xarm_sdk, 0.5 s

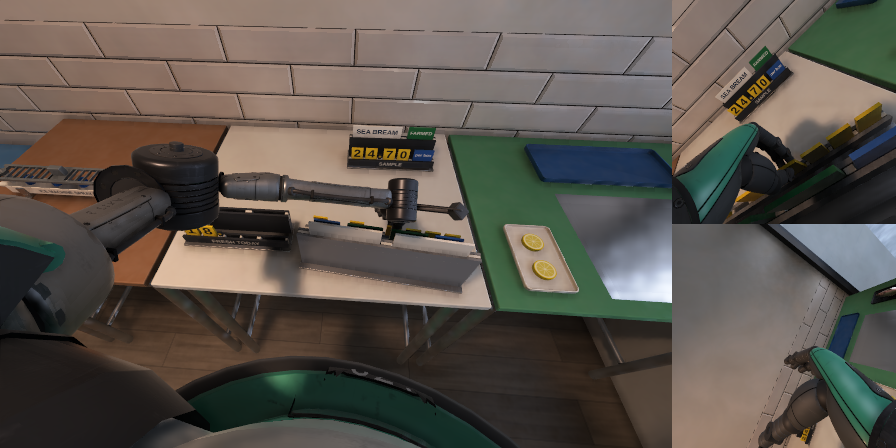R 336 -363 604, 66 75 6, 74 -63 -21, 96, tips 15 -12 123, 21 106 124, 4 106 125, -13 107 122, -28 104 102. L 491 -14 67, -5 0 -100, -100 -9 5, 1, tips 15 -39 124, 23 -55 126, 6 -55 125, -10 -40 63, -21 -39 57. Base. Head 15 53. Camera 73 19 611, 58 16 -80, 26 -97 0
right.set_servo_cartesian([336.3, -362.6, 604.5, -74.1, -77.7, -56.7])
right.set_gripper_position(850)
right.move_thumb(14.9, -12.0, 123.1)
right.move_index(21.1, 105.6, 124.2)
right.move_middle(3.9, 106.3, 125.3)
right.move_ring(-12.5, 106.7, 121.6)
right.move_little(-28.1, 104.4, 102.2)
left.set_servo_cartesian([491.2, -14.4, 67.4, 177.2, 0.0, -85.1])
left.set_gripper_position(10)
left.move_thumb(14.9, -38.8, 124.3)
left.move_index(23.5, -54.6, 125.8)
left.move_middle(6.0, -55.2, 125.2)
left.move_ring(-9.5, -39.9, 63.1)
left.move_little(-20.8, -39.2, 56.6)
base.move(0.0, 0.0, 0.0)
head.move(15.1, 53.1)

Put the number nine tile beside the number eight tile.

right.set_servo_cartesian([336.1, -362.6, 604.6, -74.0, -77.7, -56.8])
left.set_servo_cartesian([482.7, 15.8, 143.6, 177.8, 0.1, -98.7])
left.set_gripper_position(1)
left.move_thumb(15.9, -48.4, 121.7)
left.move_index(22.7, -49.4, 124.0)
left.move_middle(5.8, -50.4, 123.3)
left.move_ring(-9.5, -39.8, 58.4)
left.move_little(-20.7, -39.2, 53.6)
base.move(0.1, 0.0, 0.0)
head.move(15.0, 53.0)
